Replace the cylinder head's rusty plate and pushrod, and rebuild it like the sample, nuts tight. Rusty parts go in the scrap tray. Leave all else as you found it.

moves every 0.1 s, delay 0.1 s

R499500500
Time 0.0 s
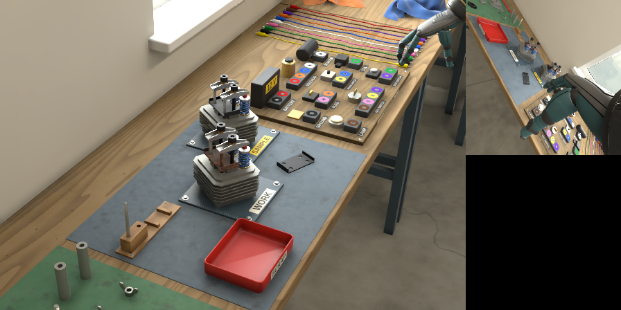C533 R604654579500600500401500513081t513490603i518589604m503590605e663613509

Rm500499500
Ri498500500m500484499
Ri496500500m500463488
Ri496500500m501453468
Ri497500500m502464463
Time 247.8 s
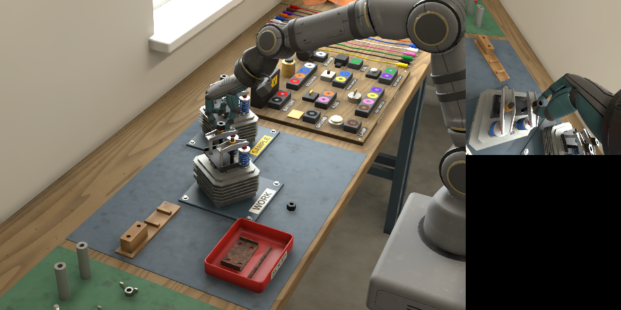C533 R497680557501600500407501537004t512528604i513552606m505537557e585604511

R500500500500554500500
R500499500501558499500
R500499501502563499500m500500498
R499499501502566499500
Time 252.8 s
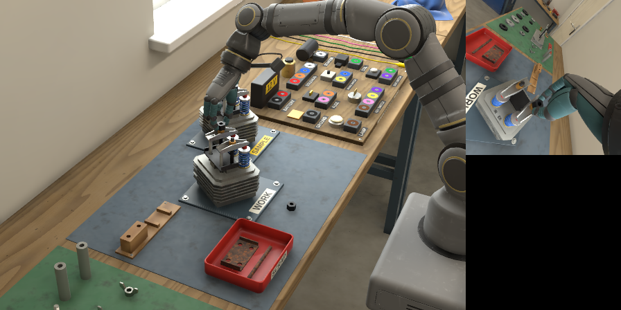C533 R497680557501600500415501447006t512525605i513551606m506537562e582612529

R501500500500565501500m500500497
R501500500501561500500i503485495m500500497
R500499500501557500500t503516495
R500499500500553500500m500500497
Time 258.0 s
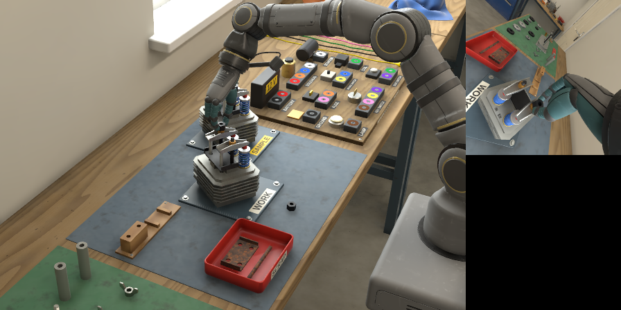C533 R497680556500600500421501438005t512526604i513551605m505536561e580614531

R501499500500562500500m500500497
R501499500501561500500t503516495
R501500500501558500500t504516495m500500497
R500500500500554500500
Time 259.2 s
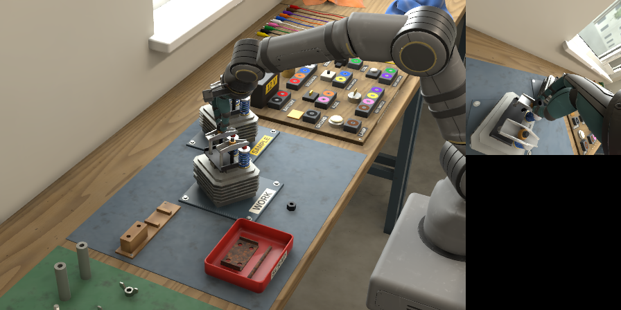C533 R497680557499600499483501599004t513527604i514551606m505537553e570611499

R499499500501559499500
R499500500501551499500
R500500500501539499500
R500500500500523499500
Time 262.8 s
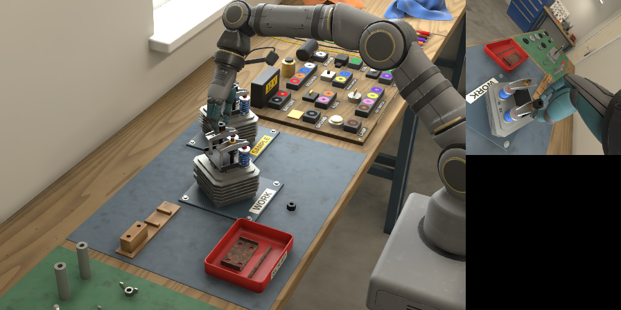C533 R497680557500600500452500412012t512522605i512556606m505537562e572627539

R500500500500498500500t500505500i501492500
R500499500500504500500t500505500i500498499
R501499500500515500500t501502499i501494498
R501500500500527500500t501508497i502488496m500500499
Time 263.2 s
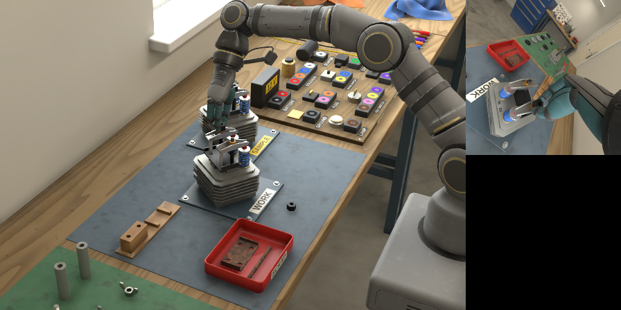C533 R497680557500600500452500412006t512526605i513552606m505537562e573626538

R500500500500544500500t502514495i503483494m500500497
R500499501500557500500t502517494i503480493
R501499501500565500500i503482493m500500497
R502499501500566500500m500500497
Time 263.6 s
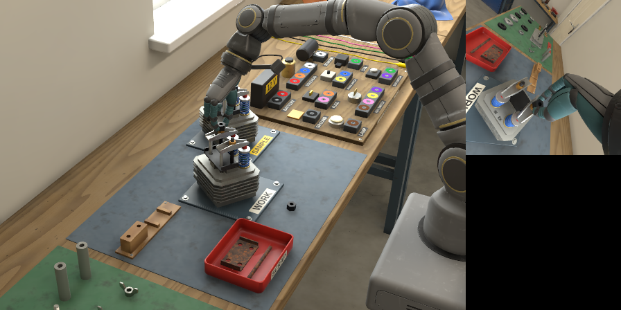C533 R497680556500600500414500448005t512526604i513550606m505537560e582612530

R502500501500565500500
R502500501500563500500t504516495m500500497
R501500500501558500500
R501500500501554500500
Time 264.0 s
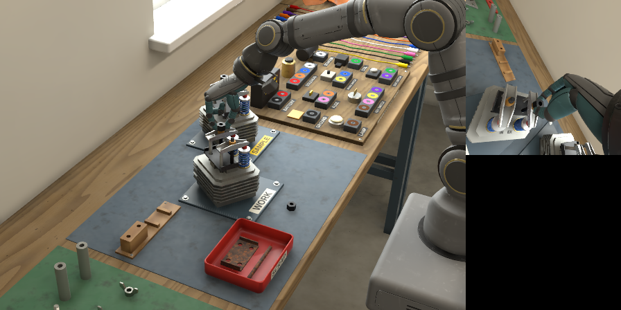C533 R497680557501600499403501523004t511527604i514551606m505537556e586605515

R500500499500553500500i502480492m500500498
R500500499500555500500
R500499500501558500500e472511467
R500499500502562499500m500501498
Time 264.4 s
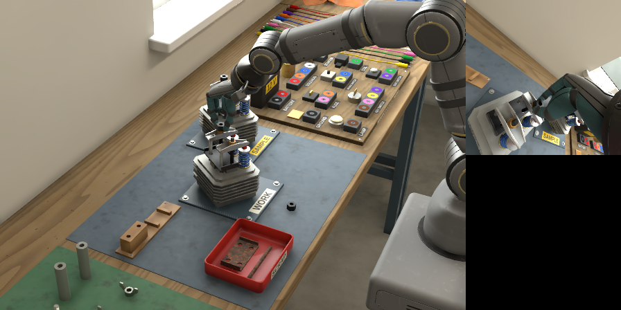C533 R497680557500600498436501577004t512527604i513551606m506537554e580606504

R500499500502561499500
R500499500502553499500
R500499499501539499500
R500499499501522499500
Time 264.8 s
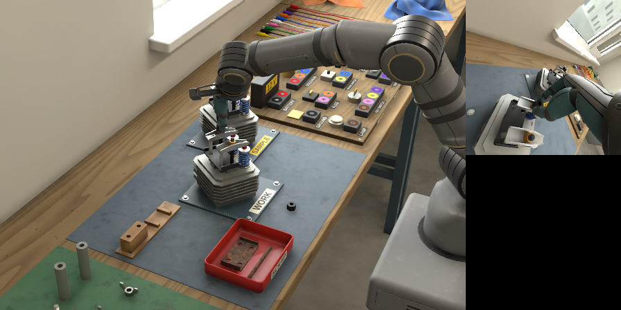C533 R497680557499600500500500600005t512526604i513550606m506538553e567613497

hold
hold
hold
R500499500500494500500t502510497i502489496
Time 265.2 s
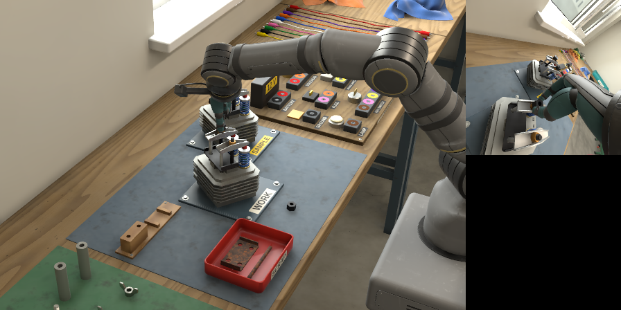C533 R497680557500600500513500599005t512526604i513550606m506538553e565615497

R500499500500487500500t500502500i500498500
R500499500499469500500t500499500i500501500
R500500500499453500500t500499500i500501500
R500500500499440500500t500498499i500501499
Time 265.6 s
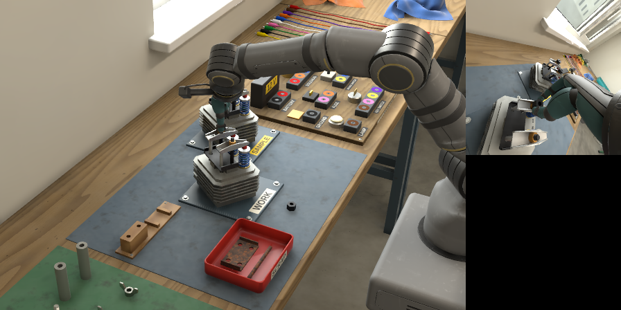C533 R497680557500600500491500600008t512525605i513553607m506538553e572610499

R500500500500437500500t500497500i500501500
R500500500500440500500t500493500i500507499m500499502
R500499500500444501500t500495500m500500504
R501499501500447501500t500498500i500504499m500499507
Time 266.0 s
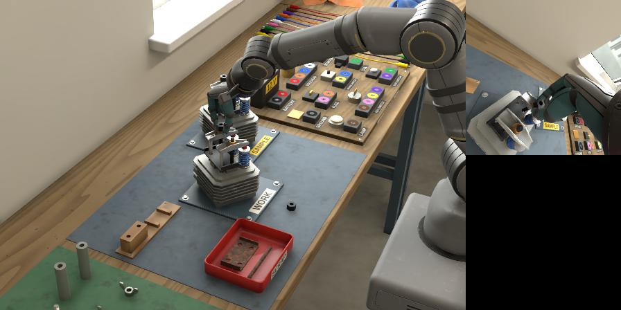C533 R497680556501600500427501569014t512521604i513557606m506537554e583605507

R500499502500447501500m500499506
R499498502500446501500i499499500m500499505
R499498501499442501500m500500503
R499499500498441501500i500499500
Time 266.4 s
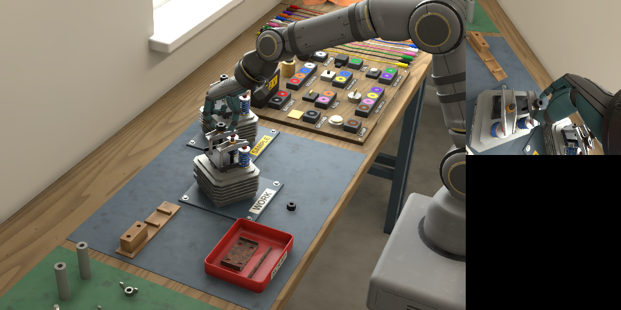C533 R497680557501600501401501512015t512520604i513559605m506536561e586606519

R499499500498447501500
R499500501498458500500
R500500501499475500500
hold
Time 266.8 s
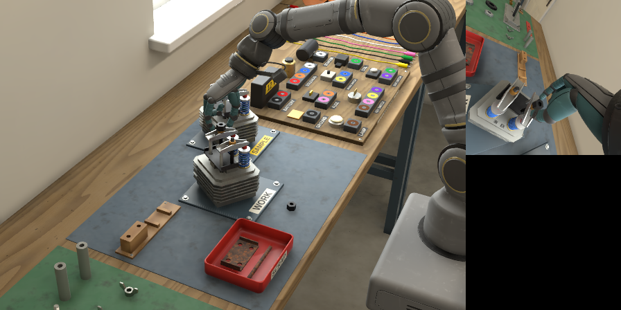C533 R497680557500600500411500454015t513520604i513559605m506537562e581613530

hold
hold
R500500500500500500500i500499500
R500500500500498500500t500505500i500495500
R500499500500496500500
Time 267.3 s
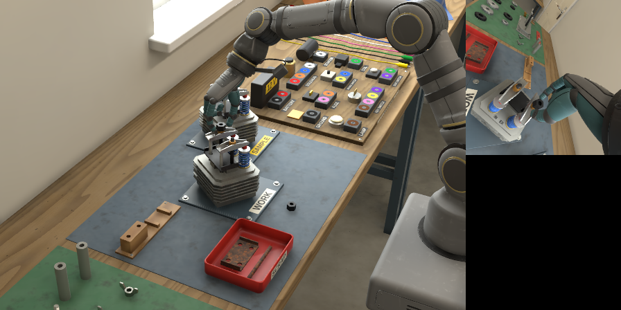C533 R497680557500600500414500449015t513520604i513558605m506537562e581614531

R500499500500497500500t500505500i500495500
R500500500500502500500t500504500i500494500
R500500500500512500500t500504500i500494500
R500500500500522500500t500499500i500497500
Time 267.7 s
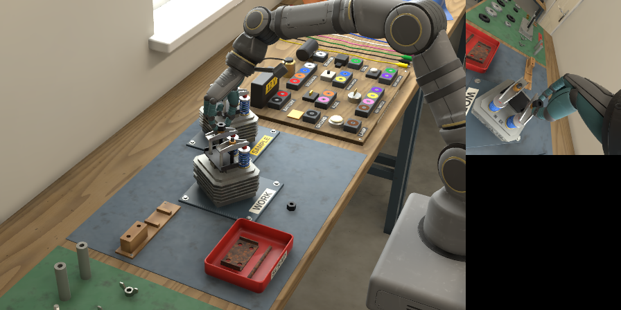C533 R497680557500600500415500448007t513525605i513553606m506537562e581613531

R500500500500537500500t501506498i501494497
R501500501500550500500t501512496i502488495m500500497
R501500501500557500500t502517494i503485493
R501500501500558500500i502485495
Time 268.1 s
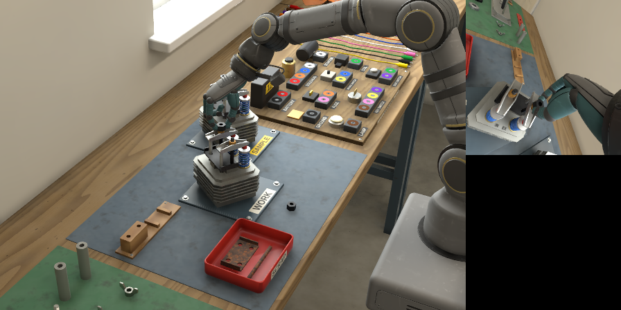C533 R497680557500600500400500491005t512526604i513551605m506537560e585607521

R501499500500555500500i503484494m500500497
R500499500500553500500
R500499500500553500500t503513496m500500497
R500499500501557500500
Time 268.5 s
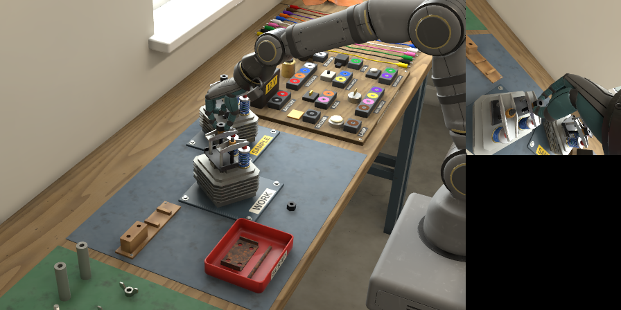C533 R497680557500600499416501554004t512528604i514552605m506537557e584604508

R500499500501560499500m500500498
R500499501502562499500
R500499501502559499500m500500498
R500499500502550499500
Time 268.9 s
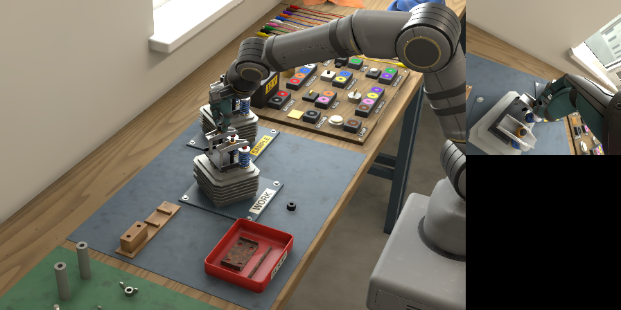C533 R497680557500600499471501596004t512527604i515551605m506537555e573609499

R500499500501536500500
R500499500500520500500t503515495i501485494m500501499
hold
hold
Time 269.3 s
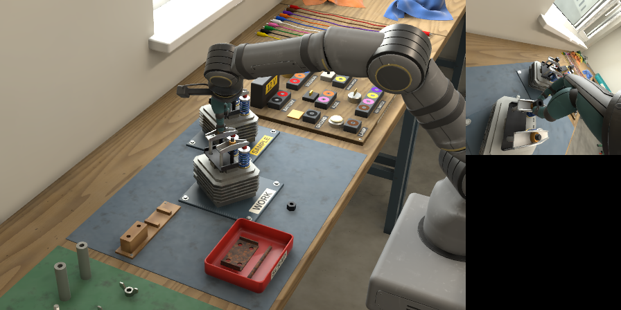C533 R497680557500600500512500599005t512527604i514551605m506537553e566615498

hold
R500499500500495500500t503512496i502488496
R500499500500488500500t501505499i501495499
R500499500500470500500t500499500i500501500
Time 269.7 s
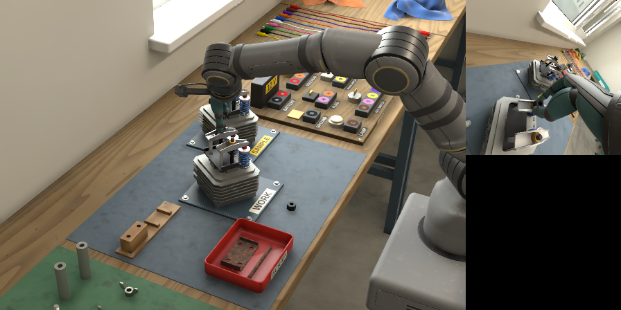C533 R497680557500600500510500600005t513527604i513551605m506538553e567614498

R500499500500453500500
R501500500500440500500t500498500i500501500
R501500500500437500500t499497500i500501500
R501500500500440500500t499495500i500503500
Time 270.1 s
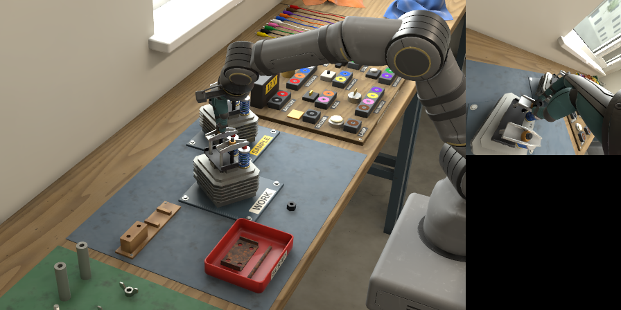C533 R497680556500600500456501590009t513525604i513554606m506538553e579606503

R500499501500445500500t499497500i500502499
R500499502500447500500t500498500i500502499
R500499502500448500500m500499503
R499499502499446501500i500501500m500499506
